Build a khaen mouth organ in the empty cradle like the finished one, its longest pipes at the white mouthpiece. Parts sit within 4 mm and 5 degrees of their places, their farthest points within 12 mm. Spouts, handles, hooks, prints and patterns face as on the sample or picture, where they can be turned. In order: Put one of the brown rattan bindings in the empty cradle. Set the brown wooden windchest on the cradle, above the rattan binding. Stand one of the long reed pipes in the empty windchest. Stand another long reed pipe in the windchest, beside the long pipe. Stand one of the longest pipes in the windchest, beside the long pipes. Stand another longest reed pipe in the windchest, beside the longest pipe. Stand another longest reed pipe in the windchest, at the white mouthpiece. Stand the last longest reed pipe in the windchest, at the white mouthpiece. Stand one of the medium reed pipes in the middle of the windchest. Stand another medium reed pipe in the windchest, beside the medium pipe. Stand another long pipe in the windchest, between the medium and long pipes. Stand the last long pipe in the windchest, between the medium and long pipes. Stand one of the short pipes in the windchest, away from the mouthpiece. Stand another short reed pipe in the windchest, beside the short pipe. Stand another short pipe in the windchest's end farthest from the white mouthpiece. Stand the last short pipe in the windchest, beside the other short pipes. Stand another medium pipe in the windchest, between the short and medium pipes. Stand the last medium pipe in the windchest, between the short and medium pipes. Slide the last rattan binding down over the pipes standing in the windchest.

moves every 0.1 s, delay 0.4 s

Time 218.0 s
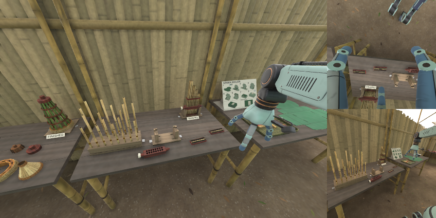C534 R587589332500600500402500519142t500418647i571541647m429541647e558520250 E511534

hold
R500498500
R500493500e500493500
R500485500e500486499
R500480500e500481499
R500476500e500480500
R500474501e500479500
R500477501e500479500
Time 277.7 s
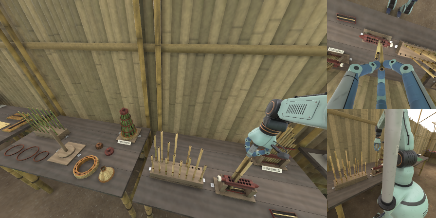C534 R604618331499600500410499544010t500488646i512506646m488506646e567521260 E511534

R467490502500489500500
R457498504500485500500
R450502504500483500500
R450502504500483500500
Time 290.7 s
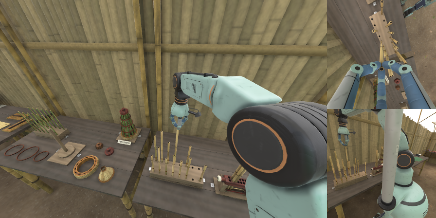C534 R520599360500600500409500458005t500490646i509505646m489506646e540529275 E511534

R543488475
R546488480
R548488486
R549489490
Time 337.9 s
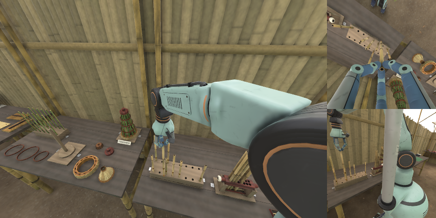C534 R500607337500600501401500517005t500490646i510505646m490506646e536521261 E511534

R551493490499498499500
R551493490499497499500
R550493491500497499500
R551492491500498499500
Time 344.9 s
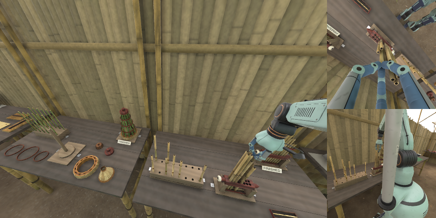C534 R612622329498600501400498498001t500492647i507504647m492504647e571523262 E511534

R500507500i489494495m510495495
Rt500509497i488494494m511494495
Rt500509496i487493493m512494494
Rt500510495i486492492m513493493
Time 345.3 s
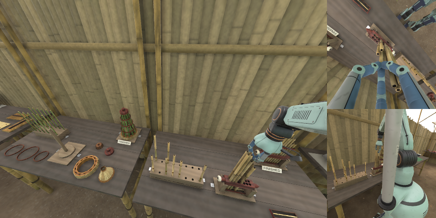C534 R612625329497600500400497498000t500493646i506503647m492504646e571524263 E511534

R500502500m513493492
R500494500t500504497i493496495m507497495
R500483500t500492499i506503498m495503498
R498470501t500487499i514508499m487508500
R495463501t500485500i514509500m487508501
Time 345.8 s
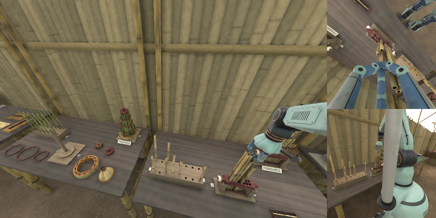C534 R612625329498600501400498498000t500493647i506503647m493503647e571524263 E511534

R485471505500501500500
R473483509
R461495513500502500500i502501500
R453503514500502500500t500499500
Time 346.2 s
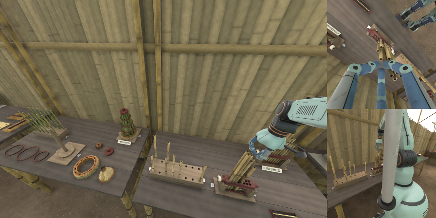C534 R611616329498600501400498498015t500484646i513507646m486508646e570523261 E511534

R449506515500502500500
R449506516500503500500
R450505515500503501500
R449506515500502501500
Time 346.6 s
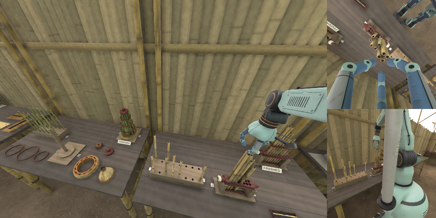C534 R598610333498600501400498501031t500477646i520512647m480512647e565520258 E511534

R449506515500502500500
R449506516500502500500
R450505516500503501500
R449505516500503501500
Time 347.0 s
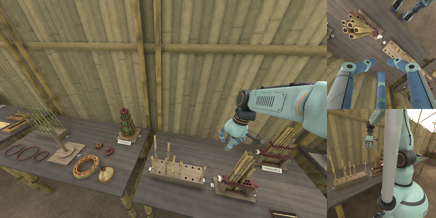C534 R573613341499600500400499505031t500476646i520512646m480512647e557520260 E511534

R450506515500502500500
R449506515500502500500
R450505516500502501500
R450505516500502501500
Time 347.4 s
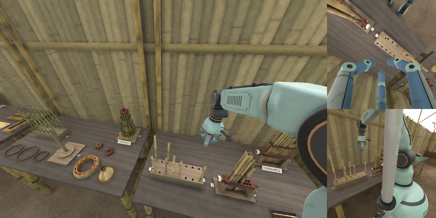C534 R554615347499600500400499508031t500476646i520512646m480512647e553522264 E511534

R449506516501503500500
R449506516501503500500
R449506515500502501500
R450506515500502501500
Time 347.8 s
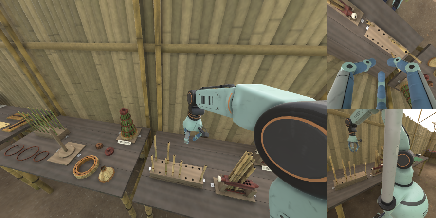C534 R529618355500600500401500512031t500476646i520512646m480512647e543528273 E511534

R449506516500502500500
R450505515500502500500
R456505513500502500500
R465504511
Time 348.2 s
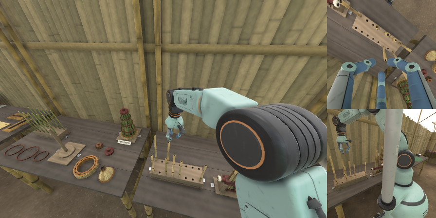C534 R509620361500600500401500515031t500476646i520512646m480512647e536533280 E511534

R477505507501501501500
R488507504
hold
hold
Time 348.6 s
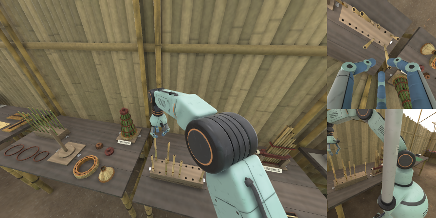C534 R488622367501600499402501518031t500476646i520512646m480512647e523546289 E511534

R500500500
hold
hold
hold
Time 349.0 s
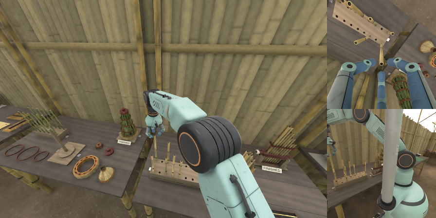C534 R484624368500600500402500519031t500476646i520512646m480512647e521548290 E511534

R500505500t500504500i496498500m505497499
R500510500
R500511500t500504500i496497500m505497500
R500509500t500504500i496497500m504498500
R500506500t500504500i496497500m504498500
Rt500504500i496498500m504498500
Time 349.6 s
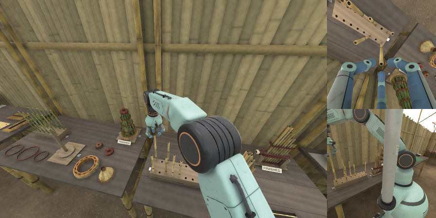C534 R484625368500600500402500519030t500477646i520512646m480511647e521549290 E511534

Rt500504500i496498500m504498500
Rt500504500i496498500m504498500
Rt500504500i496497500m504497500
R500498500t500505500i495497500m504497500
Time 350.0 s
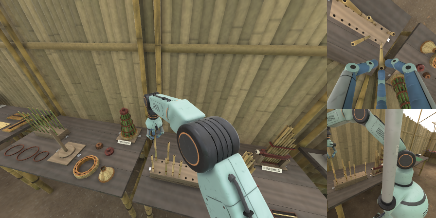C534 R484629368500600500402500519018t500482646i515508647m486508646e520549291 E511534

R500490500t500506497i491495495m508495495
R500480500t500513493i483490488m517490488
R500468500t500518488i476486481m524487481
R501461499i478487483m523488483
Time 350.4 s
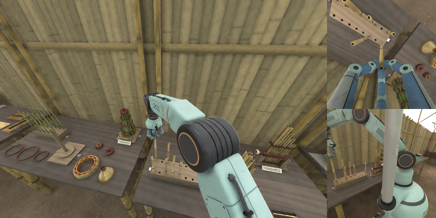C534 R484629368500600500402500519009t500487647i511506647m490506647e520549291 E511534

R506465495
R513474490500501500500t500517490m522488484
R525484482499502500500
R535491475499502500500
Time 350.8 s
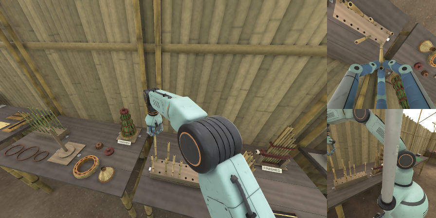C534 R484618368500600500402500519005t500488646i509506646m491505646e521547289 E511534

R542493472500502500500
R546493472500502500500
R550493477500503499500
R553493484
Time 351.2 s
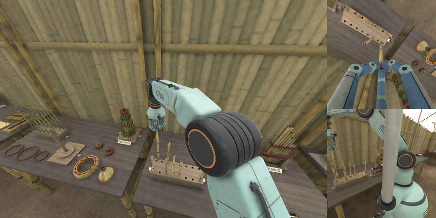C534 R490609364500600500402500520005t500488646i509506646m492505646e525540284 E511534

R554493489499502500500
R554494490499503500500
R555494489
R554493489500502499500
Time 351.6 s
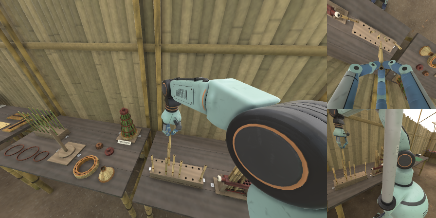C534 R510606353499600501403499524005t500488646i509506646m492505646e537527271 E511534

R554493490500503499500
R554493490500503499500
R553494487499502499500
R551493483499502499500
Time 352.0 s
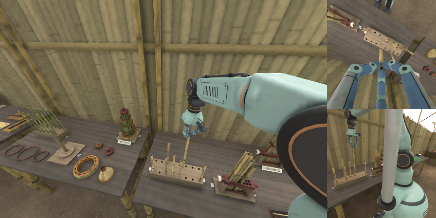C534 R537603347499600500404499527005t500488646i509506646m492505646e548520261 E511534

R549494477500503500500
R547495472500503500500
R547497470500502499500
R545499470500502499500
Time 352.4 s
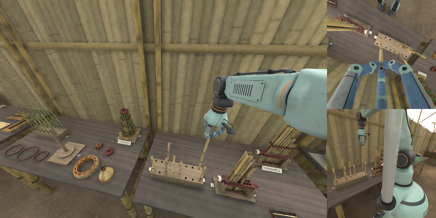C534 R557600342499600500405499531005t500488646i509506646m492505646e553519257 E511534

R547500470499503499500
R547500472499503499500
R546501481
R544501490500502499500
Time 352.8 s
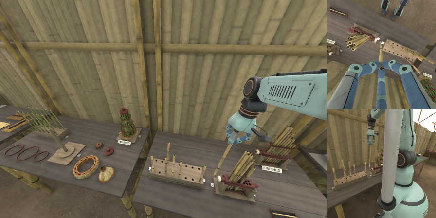C534 R581598329499600501406499534005t500488646i509506646m492505646e557515247 E511534

R535502497
R523502500i479486483
R511501501
hold
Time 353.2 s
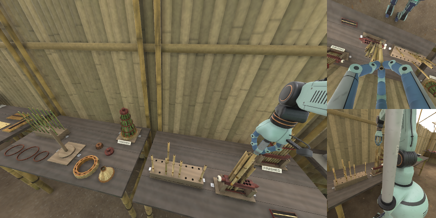C534 R601598319499600501407499538005t500488646i509506646m492505646e560515246 E511534

hold
hold
hold
hold
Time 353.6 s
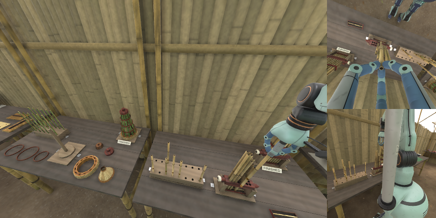C534 R610599319499600500408499539005t500488646i510505646m492505646e562516248 E511534

hold
R501500507
R502501514
R503502516500500501500
R502504512
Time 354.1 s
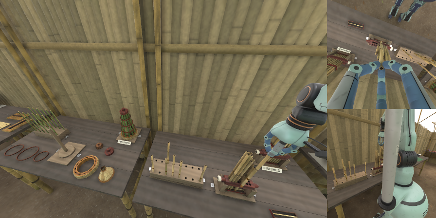C534 R610599319500600500408500539005t500488646i510505646m492505646e562516248 E511534

R501505506
R500507502
R500508500
R500508500
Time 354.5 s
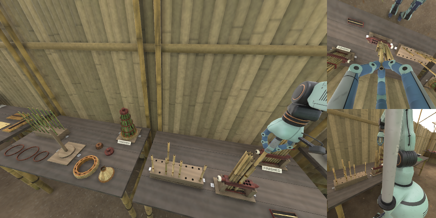C534 R610599324499600500408499539005t500488646i510505646m492505646e564518251 E511534

R500505500
hold
hold
R500511500
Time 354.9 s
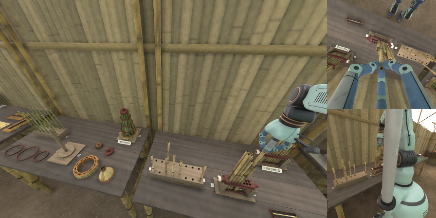C534 R611602325499600500408499539005t500488646i510505646m492505646e566519253 E511534

R500522500
R500532500
R500538500
R500536500
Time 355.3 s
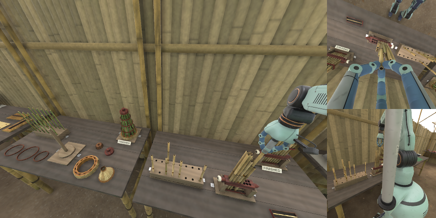C534 R611603325499600501408499539005t500488646i510505646m492505646e566519254 E511534

R500531500
R500522500
R500515500
R500509500
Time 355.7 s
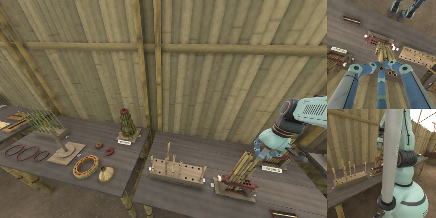C534 R611616325499600500408499539005t500488646i510505646m492505646e567520256 E511534

hold
hold
hold
R500500500t500509496i489492493m512494493
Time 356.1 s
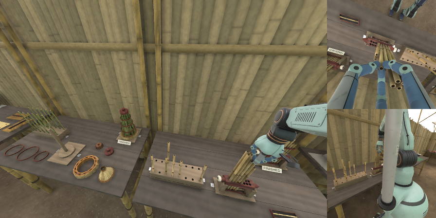C534 R611624325499600500408499539005t500488646i510505646m492505646e569522259 E511534

R500499500t500501500i499500500m501500500
Rt500498500i502501500m498501500
R500499500t500498500
R500495500
R500490500t500499499
R500488500
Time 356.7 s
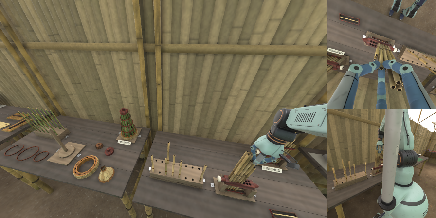C534 R611624325499600500408499539009t500487646i511507647m490506647e569522259 E511534

R500490500t500501500i501500500m498501500
R500494500t500500501i501501500m497502500
Rt500499501
Ri501501501m498501501
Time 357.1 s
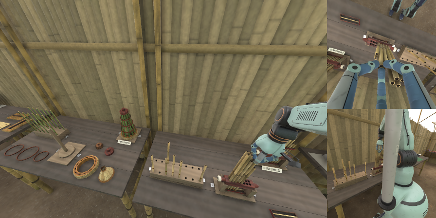C534 R611621325499600501408499539011t500485645i512507646m490506646e568521258 E511534

hold
Rt500505500i497498500m503498500
R500502500t500505500i495497500m504497500
R500503500t500505500m504497500
Rt500505500i496498500m504498500
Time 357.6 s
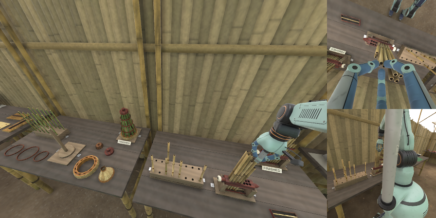C534 R611619325499600500408499539015t500485646i513508647m486508647e568521258 E511534

R500501500t500505500i495497500m505498500
R500504500t500505500i495497500m505498500
R500508500t500504500m505497500
R500510500t500505498i494496497m505496497
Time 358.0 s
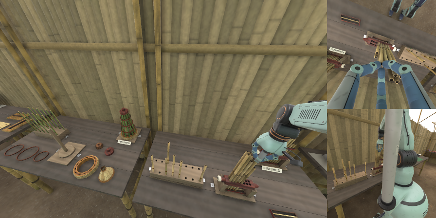C534 R611620325499600500408499539005t500490646i509505647m490505647e568521258 E511534

R500512500t500508496i490494494m510494494
R500512500t500509496i489493494
R500510500t500508496
R500507501t500508496i490493494m510494494
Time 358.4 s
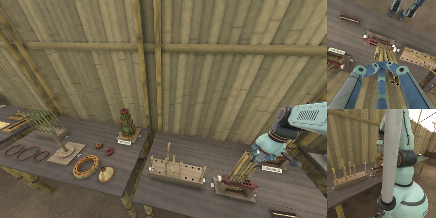C534 R611623325499600501408499539000t500493648i507504648m493504648e569521259 E511534

Rt500509496i489493493m511493494
Rt500510495i488492492m512492492
Ri486491491m513492491
R500503500t500510494
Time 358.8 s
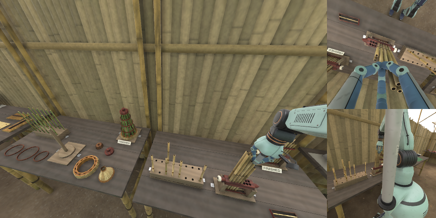C534 R611625325499600501408499539000t500494647i506504648m494504647e569522260 E511534

R500495500t500503496i493495494m507495494
R500483500t500491499i505502498m495502498
R500467500t500487499i514507499m486507499
R498458500t500484501i514508501m486508501
R491463501i511506501
R482475503500499500500
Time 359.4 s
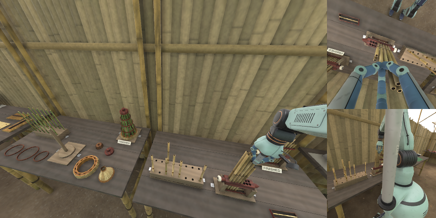C534 R611625325499600500408499539000t500494647i506504647m494504647e569522259 E511534

R470493505500498500500
R460508506499496500500
R455517507499496500500
R452521507500496500500
